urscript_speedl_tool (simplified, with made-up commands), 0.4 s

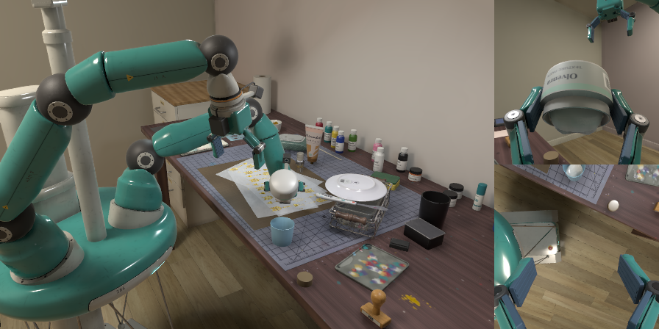R -20 332 764, 14 97 20, 82 0 -57, 95. L 96 485 939, -12 -50 -86, -99 4 12, 74. Camera 1443, 0 41 91, 100 1 0

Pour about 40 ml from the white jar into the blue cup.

right: speedl(in_tool([0.000, 0.000, 0.000, 0.00, 0.00, 0.00]), a=5)
right: rq_move(4)
left: speedl(in_tool([0.001, 0.000, 0.001, 0.00, 0.00, 0.00]), a=5)
left: rq_move(83)
